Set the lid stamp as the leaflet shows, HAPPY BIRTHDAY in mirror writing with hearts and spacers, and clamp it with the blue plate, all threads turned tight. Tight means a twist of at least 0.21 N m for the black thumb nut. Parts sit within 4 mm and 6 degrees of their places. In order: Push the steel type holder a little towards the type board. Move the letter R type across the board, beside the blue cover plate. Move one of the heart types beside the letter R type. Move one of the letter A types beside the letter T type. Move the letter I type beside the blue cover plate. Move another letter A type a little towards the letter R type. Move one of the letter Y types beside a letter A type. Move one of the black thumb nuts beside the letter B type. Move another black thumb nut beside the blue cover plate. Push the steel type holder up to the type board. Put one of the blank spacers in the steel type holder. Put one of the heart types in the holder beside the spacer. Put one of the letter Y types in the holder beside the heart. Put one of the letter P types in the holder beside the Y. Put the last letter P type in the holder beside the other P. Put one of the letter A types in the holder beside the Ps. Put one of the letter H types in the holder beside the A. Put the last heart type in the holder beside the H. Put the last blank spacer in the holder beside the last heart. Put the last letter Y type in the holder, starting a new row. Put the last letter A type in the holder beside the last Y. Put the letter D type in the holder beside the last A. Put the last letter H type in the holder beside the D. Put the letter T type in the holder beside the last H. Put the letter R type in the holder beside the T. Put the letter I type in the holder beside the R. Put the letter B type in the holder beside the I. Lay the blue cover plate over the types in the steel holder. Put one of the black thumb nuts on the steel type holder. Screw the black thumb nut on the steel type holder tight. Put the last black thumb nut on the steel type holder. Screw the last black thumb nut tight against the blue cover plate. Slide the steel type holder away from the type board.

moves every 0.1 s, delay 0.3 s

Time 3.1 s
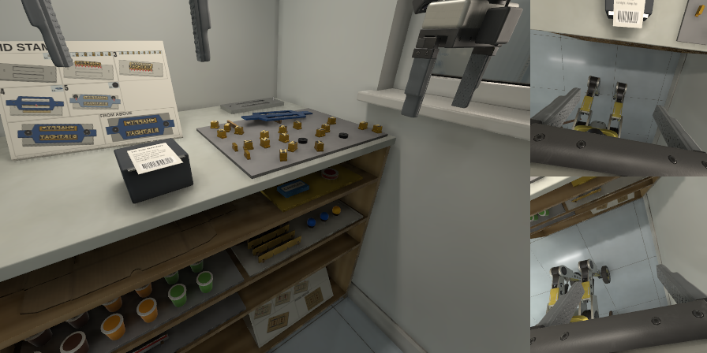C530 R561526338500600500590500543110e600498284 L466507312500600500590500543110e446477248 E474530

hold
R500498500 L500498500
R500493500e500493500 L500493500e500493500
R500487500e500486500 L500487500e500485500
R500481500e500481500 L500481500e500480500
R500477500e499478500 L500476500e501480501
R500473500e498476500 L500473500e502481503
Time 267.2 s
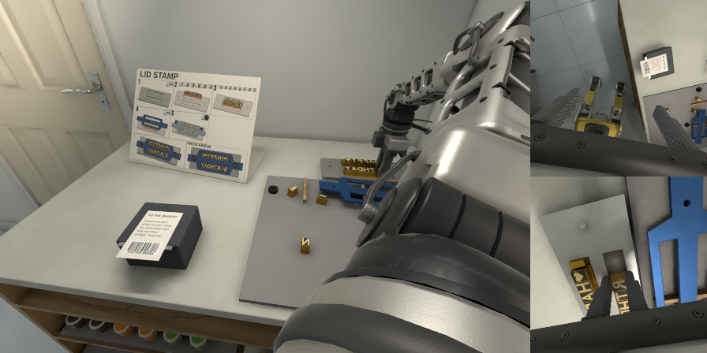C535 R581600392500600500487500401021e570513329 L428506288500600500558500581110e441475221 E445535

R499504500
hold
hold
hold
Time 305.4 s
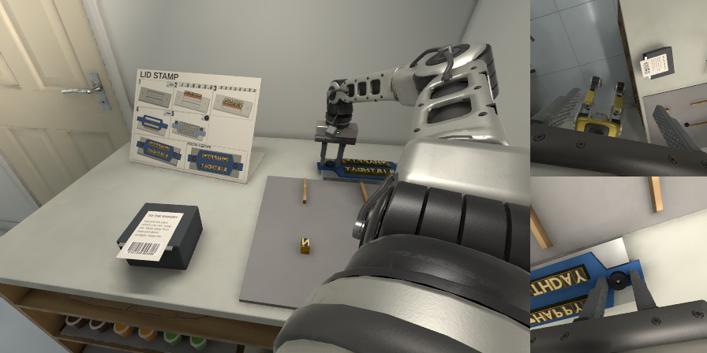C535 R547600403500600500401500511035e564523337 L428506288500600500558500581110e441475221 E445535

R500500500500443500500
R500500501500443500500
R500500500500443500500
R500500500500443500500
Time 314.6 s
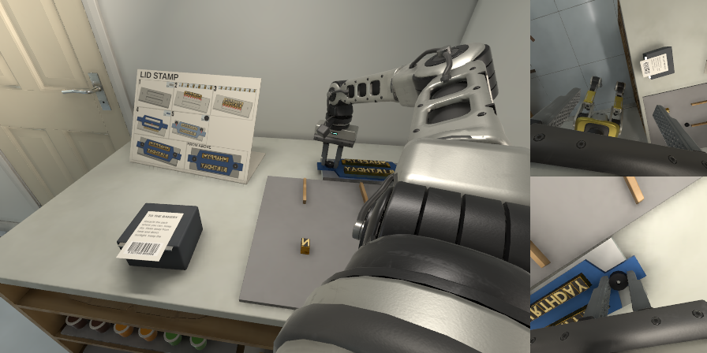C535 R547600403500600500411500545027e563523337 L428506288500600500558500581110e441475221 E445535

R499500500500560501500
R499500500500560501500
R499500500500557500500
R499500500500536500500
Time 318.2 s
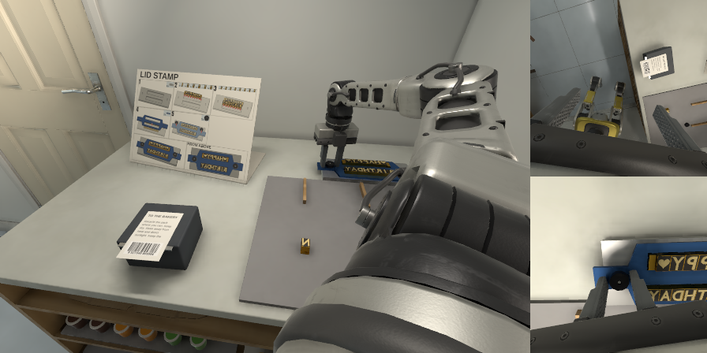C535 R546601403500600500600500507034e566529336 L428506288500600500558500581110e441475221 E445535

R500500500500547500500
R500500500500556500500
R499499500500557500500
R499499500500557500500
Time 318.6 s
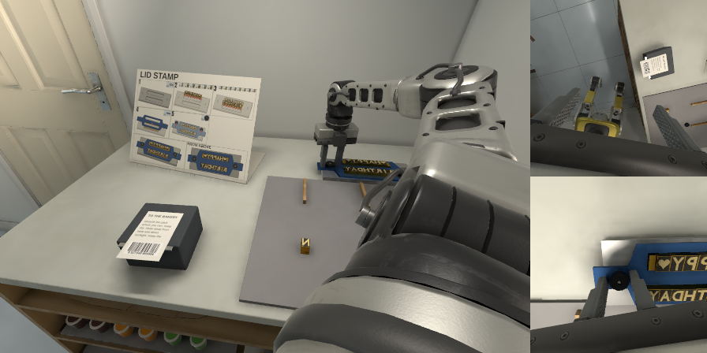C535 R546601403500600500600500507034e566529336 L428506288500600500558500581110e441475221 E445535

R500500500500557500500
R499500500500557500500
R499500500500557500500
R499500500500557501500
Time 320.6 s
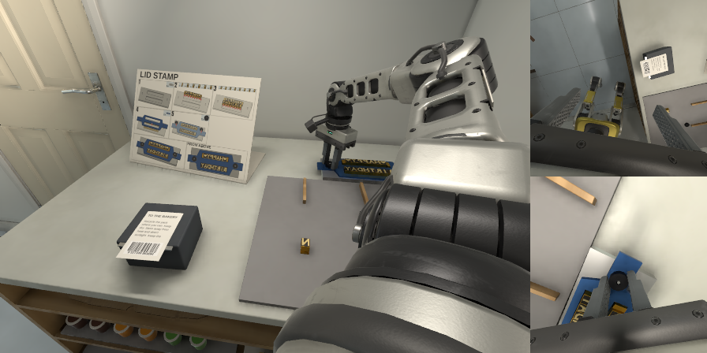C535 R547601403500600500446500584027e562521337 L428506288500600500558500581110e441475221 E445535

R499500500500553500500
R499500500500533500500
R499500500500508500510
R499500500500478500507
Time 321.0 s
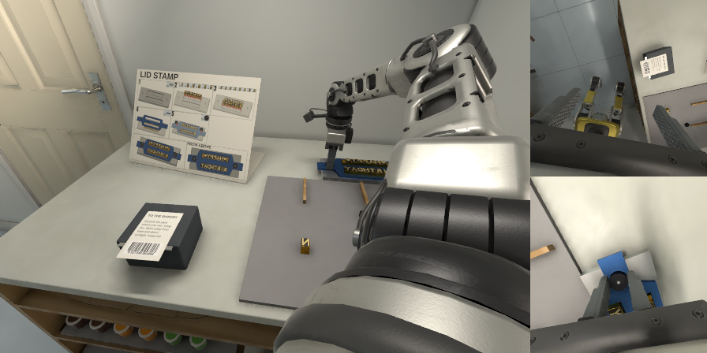C535 R547601403500600500537500593027e559518338 L428506288500600500558500581110e441475221 E445535

R499500500500455500500
R501500500500444500500
R501500500500442500500
R500500500500442500500
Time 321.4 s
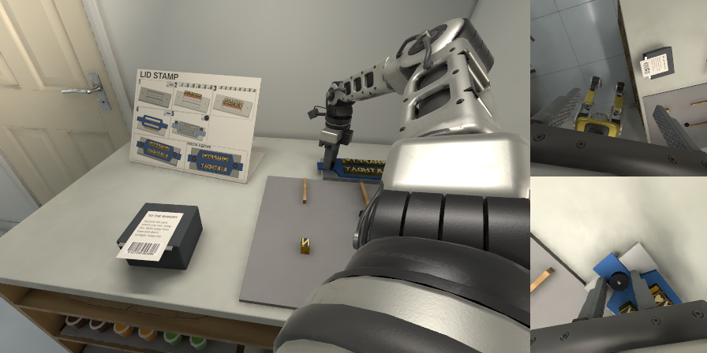C535 R546601403500600500551500586034e558517338 L428506288500600500558500581110e441475221 E445535

R500500500500443500500
R500500500500443500500
R500500500500442500500
R500500500501442500500
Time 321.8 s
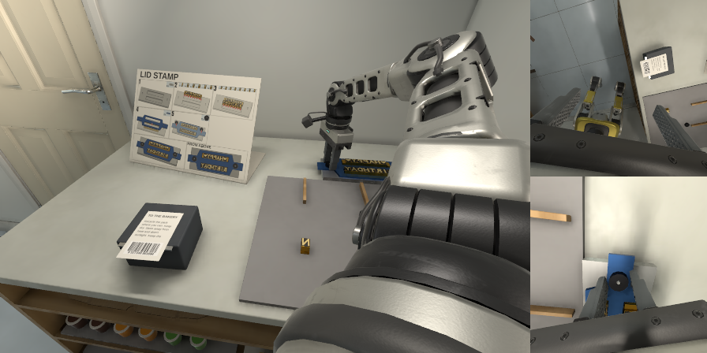C535 R546601403500600500469500595034e561520337 L428506288500600500558500581110e441475221 E445535

R500501500500443500500
R500500500500443500500
R501500500500442500500
R500500500500442500500
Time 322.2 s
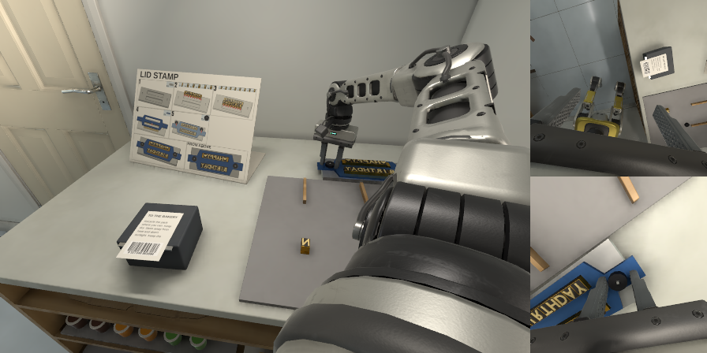C535 R546601403500600500408500539034e564523337 L428506288500600500558500581110e441475221 E445535

R500500500500442500500
R500500500500442500500
R500501500500443500500
R500501500500443500500
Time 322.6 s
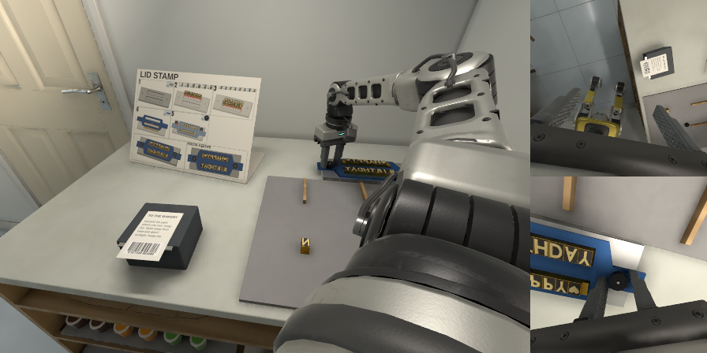C535 R547601403500600500410500456034e565526336 L428506288500600500558500581110e441475221 E445535

R500500500500442500500
R500500500500442500500
R500500500500442500500
R500500500500443500500
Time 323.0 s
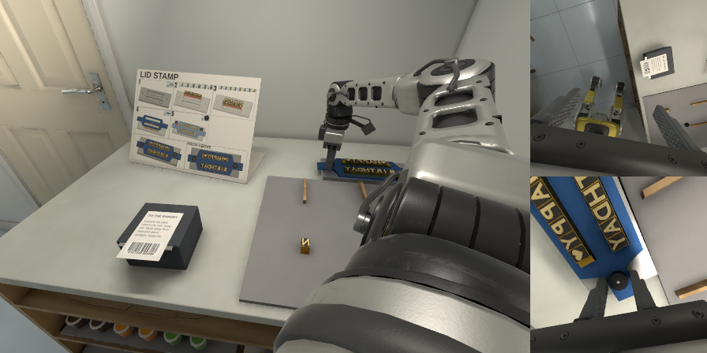C535 R547601403500600500464500407034e566528336 L428506288500600500558500581110e441475221 E445535

R500500500500447500500
R500500500500466500500
R500500500500491500482
R500500500500522500500
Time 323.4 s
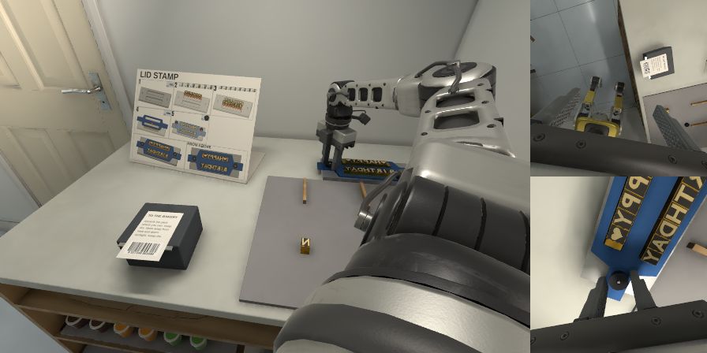C535 R547601403500600500556500417034e566528336 L428506288500600500558500581110e441475221 E445535

R499500500500546501500
R500500500500557501500
R500500500500558500500
R500500500500558500500
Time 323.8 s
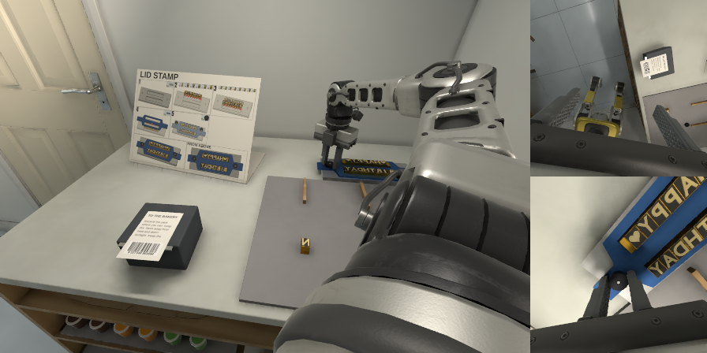C535 R547601403500600500568500427027e566528336 L428506288500600500558500581110e441475221 E445535

R500500500500559500500
R499500500500559500500
R499500500500558500500
R499500500500558500500
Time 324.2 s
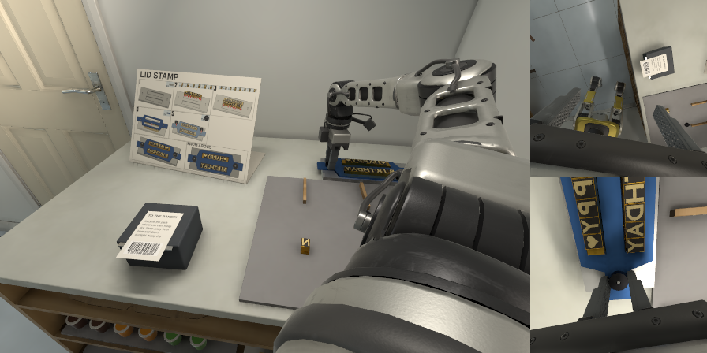C535 R547601403500600500501500400027e566527336 L428506288500600500558500581110e441475221 E445535

R500501500500559500500
R500501500500559500500
R500501500500558500500
R499501500500558500500
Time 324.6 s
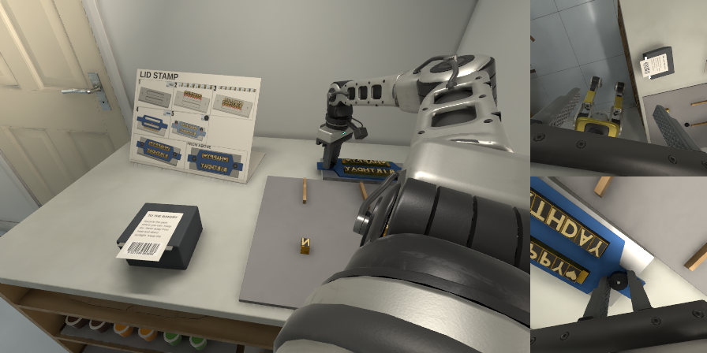C535 R547601403500600500418500443027e565526336 L428506288500600500558500581110e441475221 E445535

R499501500500555500500
R499501500500535500500
hold
hold
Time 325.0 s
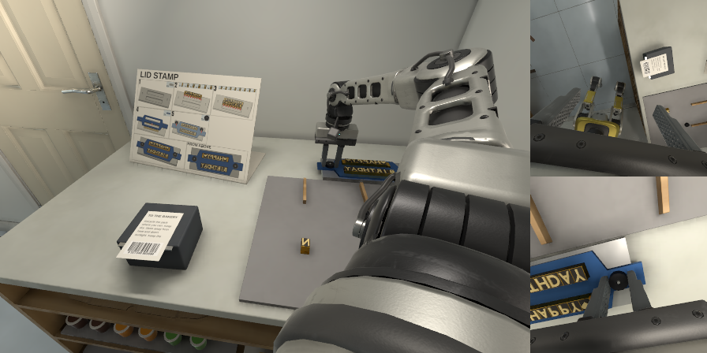C535 R547601403500600500403500526027e564524337 L428506288500600500558500581110e441475221 E445535

R499501500500500500500
hold
R499501500500501500500
R499501500500509501500
R499501500500518501500
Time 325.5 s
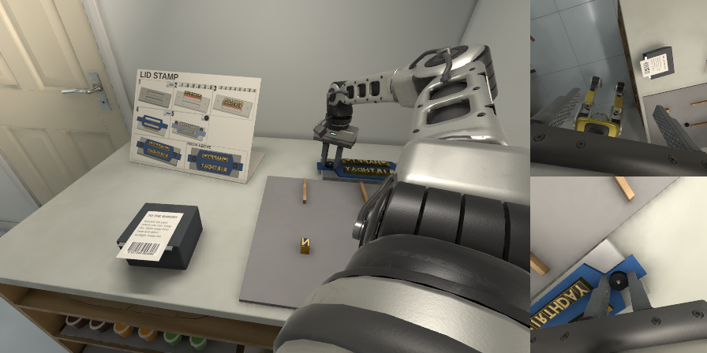C535 R547601403500600500416500554027e563523337 L428506288500600500558500581110e441475221 E445535

R499501500500523500500
R499501500500523500500
R499501500500520500500
R499501500500517500500
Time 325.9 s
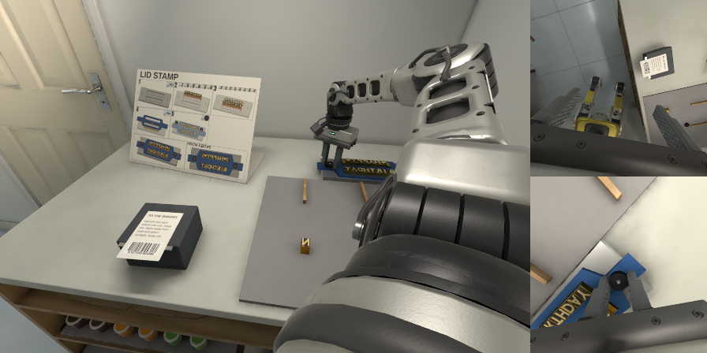C535 R547601403500600500427500568027e563523337 L428506288500600500558500581110e441475221 E445535

R499501500500515501500
R500501500500515501500
R500501500500516500500
R500501500500516500500
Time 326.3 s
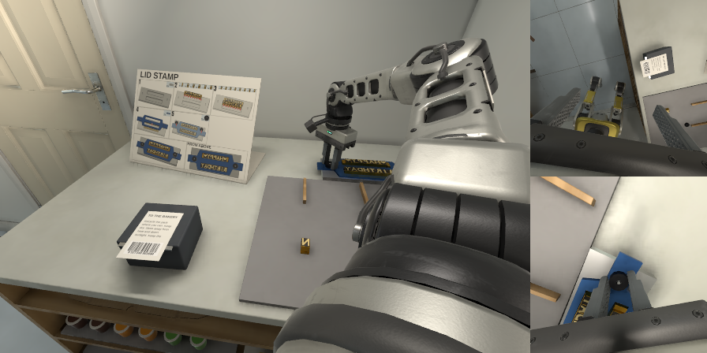C535 R547601403500600500449500586027e562522337 L428506288500600500558500581110e441475221 E445535

R500501500500515500500
R500501500500515500500
R500501500500515500500
R500501500500514500500
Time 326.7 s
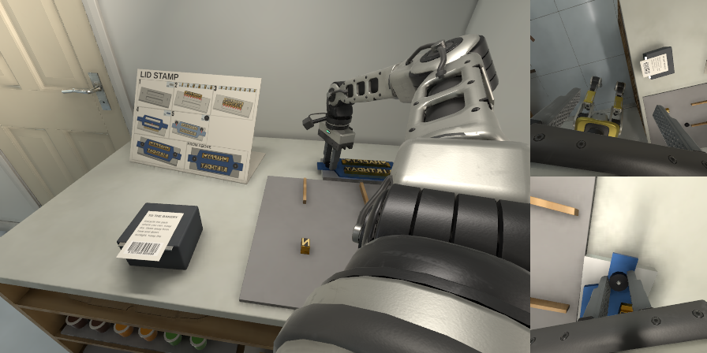C535 R546601403500600500468500595027e562521337 L428506288500600500558500581110e441475221 E445535

R501501500500509500500
hold
hold
R500501500500505500500
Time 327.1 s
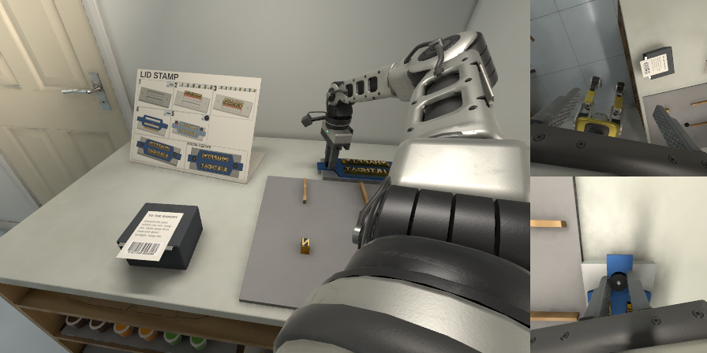C535 R546601403500600500489500599026e561520337 L428506288500600500558500581110e441475221 E445535

R500501500500510500500
R501501500500512500500
R500500500500497500500
hold
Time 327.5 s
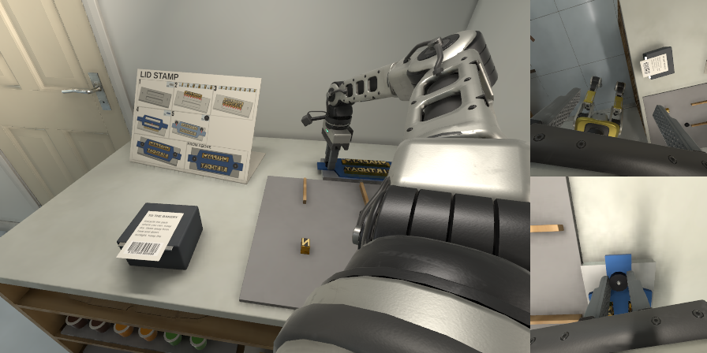C535 R546601403500600500497500600025e561520337 L428506288500600500558500581110e441475221 E445535

R500500500500496500500
hold
hold
R499500500500504500500
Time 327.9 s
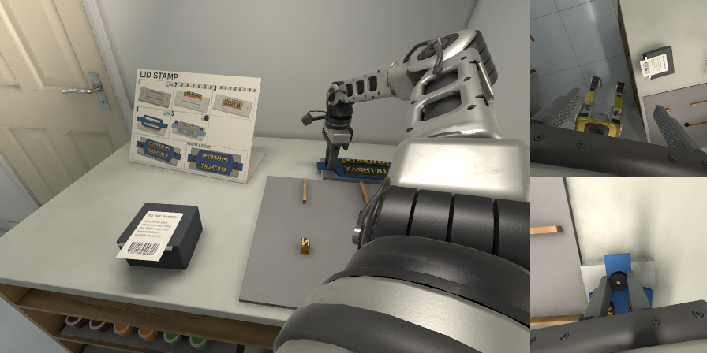C535 R546601403500600500498500600025e561520337 L428506288500600500558500581110e441475221 E445535

R499500500500510500500
R500500500500513500500
R500500500500514500500
R500500500500514500500
R500500500500514500500
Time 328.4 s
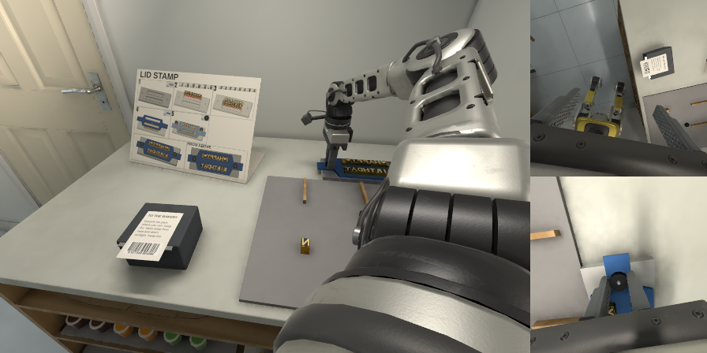C535 R546601403500600500506500600026e561519337 L428506288500600500558500581110e441475221 E445535

R500500500500514500500
R501500500500513500500
R500500500500508500500
hold
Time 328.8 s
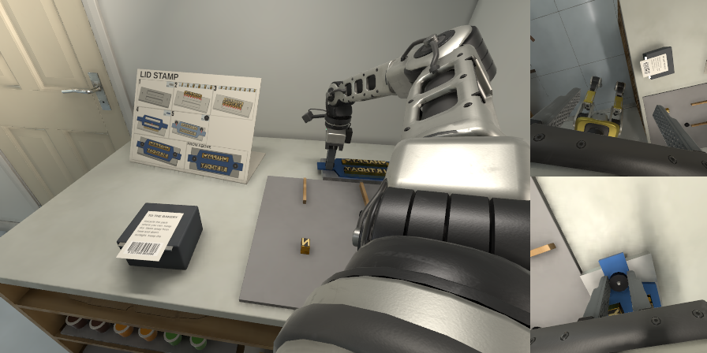C535 R546601403500600500525500597027e560519338 L428506288500600500558500581110e441475221 E445535

R500500500
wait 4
R500500500500501500510
R500499499500501501509
R500495499
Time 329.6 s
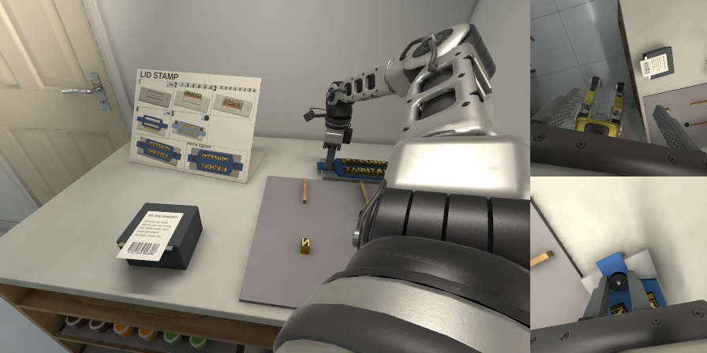C535 R546601403500600500534500594027e559518338 L428506288500600500558500581110e441475221 E445535

R500490500500499500500
R501486497500495499500
R502486491500490500506
R503488482500479500500
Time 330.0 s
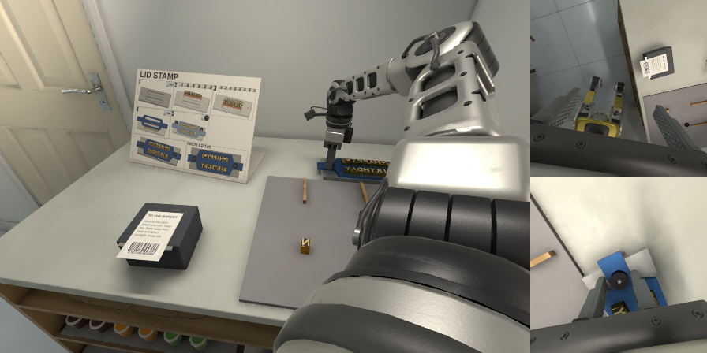C535 R546599403499600500535500594036e560518337 L428506288500600500558500581110e441475221 E445535

R505493473500469500500
R507496466499461500500
R508499462499457500500
R508500462500456500500
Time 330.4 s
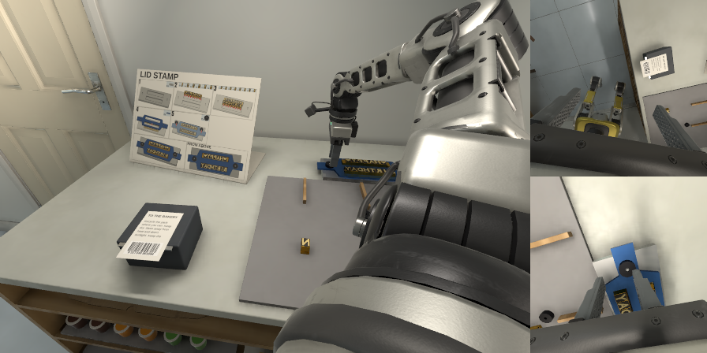C535 R547594398500600500512500599042e562511334 L428506288500600500558500581110e441475221 E445535

R508500462500456500500
R508500462500455500500
R508500461500455500500
R508501461499455500500
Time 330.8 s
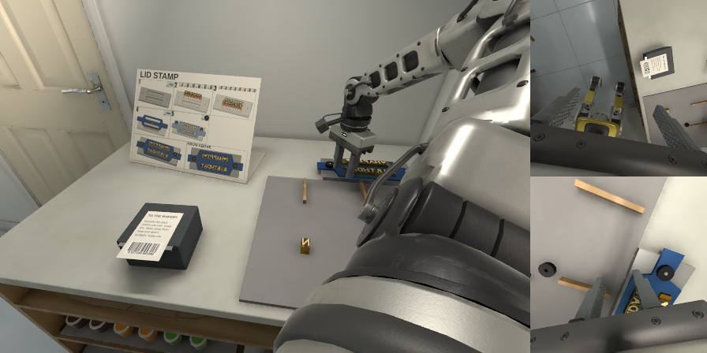C535 R551593382500600500451500587042e569502324 L428506288500600500558500581110e441475221 E445535

R508503462499456499500
R507505465500458500500
R506506468500462500500e514499477
R505505477500472500500
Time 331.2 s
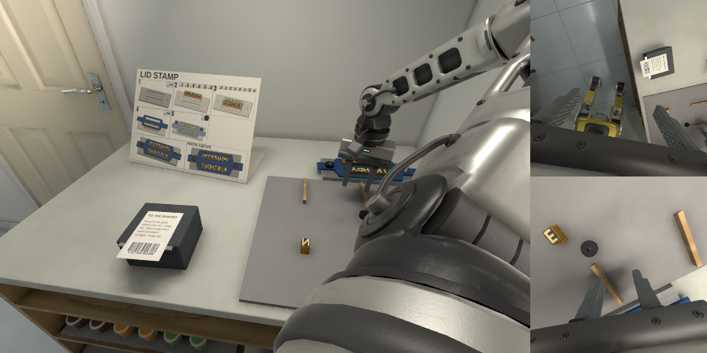C535 R554594365500600500407500538042e575496313 L428506288500600500558500581110e441475221 E445535

R503503485500483500500
R501502493499492500500
hold
R500500501
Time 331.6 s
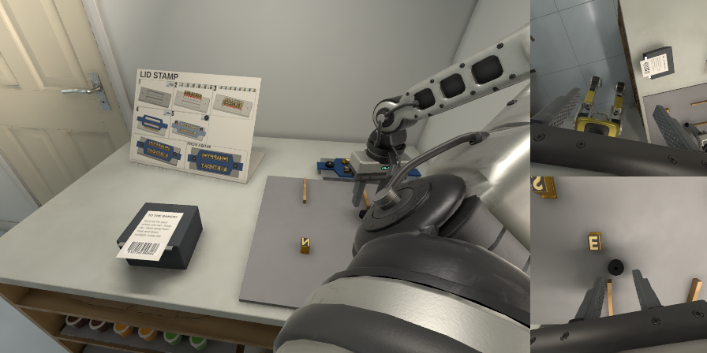C535 R556596353500600500401500490042e581495303 L428506288500600500558500581110e441475221 E445535

hold
R500501500
R501506500
R502512501
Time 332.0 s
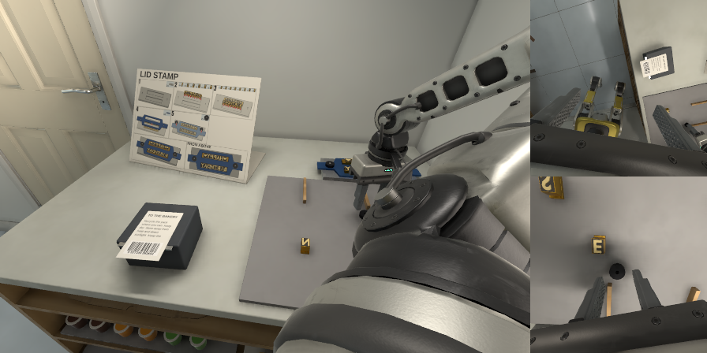C535 R557596352500600500401500486042e581495302 L428506288500600500558500581110e441475221 E445535

R502516501
R501516500
R500511500
R501505500500500499471
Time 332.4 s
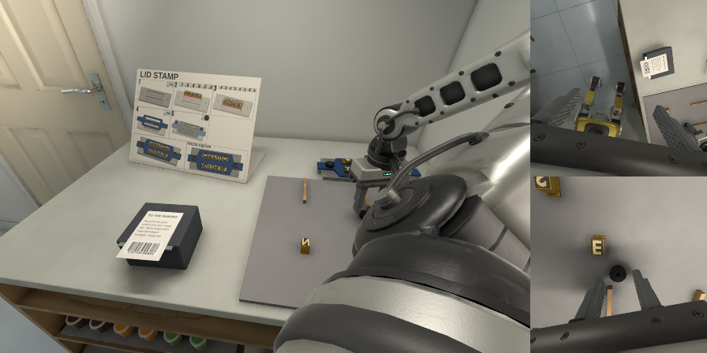C535 R557600352500600499401499486042e581496304 L428506288500600500558500581110e441475221 E445535

hold
hold
hold
hold
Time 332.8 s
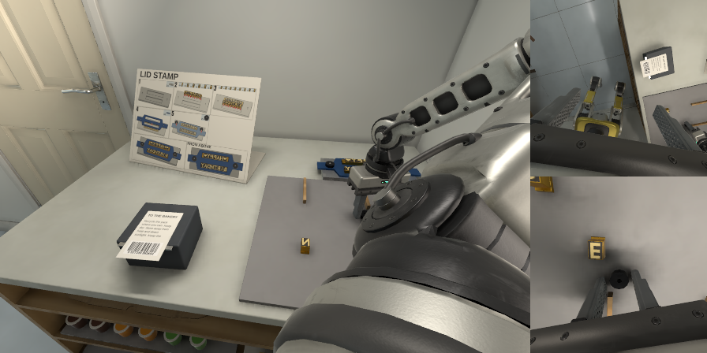C535 R557604352500600499401500486026e581497307 L428506288500600500558500581110e441475221 E445535

hold
R500499500
R500493500
R500485500
R500480501
R502479502500497500500
R508484507500489500500
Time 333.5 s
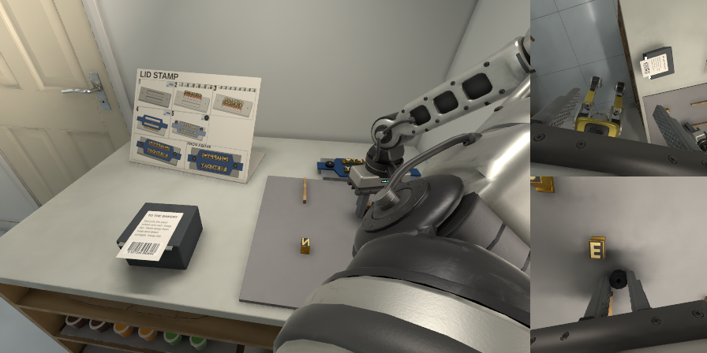C535 R557602352500600499401500486025e581497306 L428506288500600500558500581110e441475221 E445535

R514489514500480501500
R522495522500469500500
R528499527500461500500
R530501530500457500500
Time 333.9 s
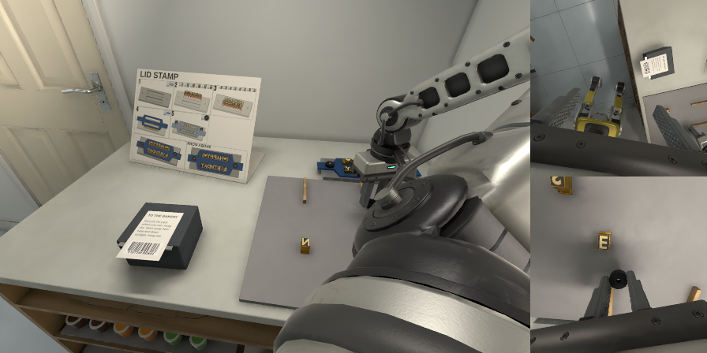C535 R559594353500600500402500479025e582495302 L428506288500600500558500581110e441475221 E445535

R531500531501456500500
R531500530501456500500
R531500530500455499500
R531500530500455499500
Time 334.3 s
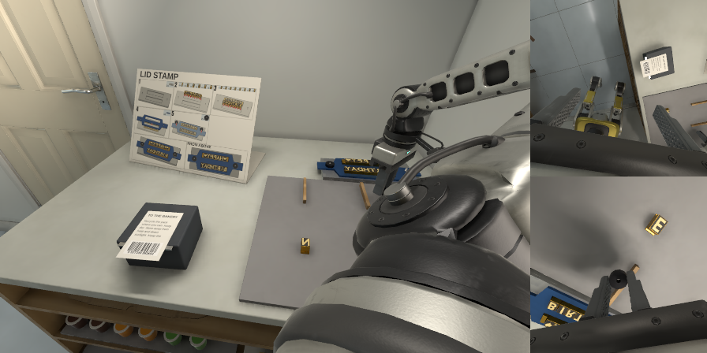C535 R568593363500600499421499438025e586503304 L428506288500600500558500581110e441475221 E445535

R531500531501455500500
R531502531501455500500
R531504530500456499500
R529506528500459499500
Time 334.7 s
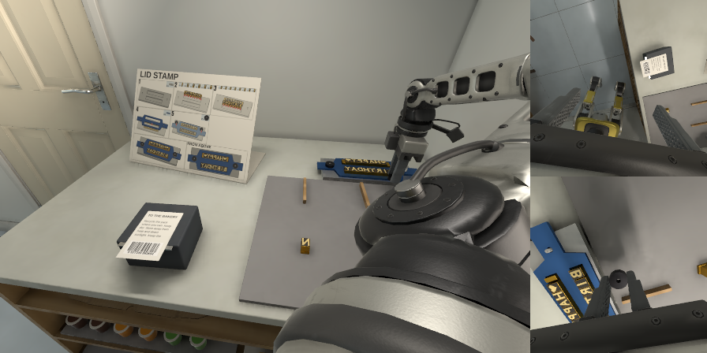C535 R581593376500600499476499403025e587513310 L428506288500600500558500581110e441475221 E445535

R526507525501463499500
R520506519501472500500
R513504513500482500500
R507502507500491499500
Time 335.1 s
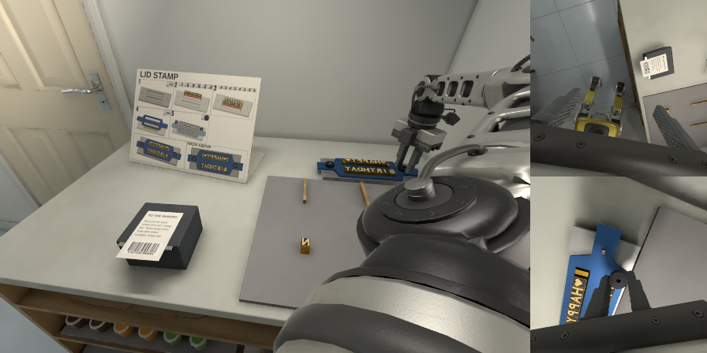C535 R596595390500600499546499411025e582524321 L428506288500600500558500581110e441475221 E445535

hold
hold
hold
hold
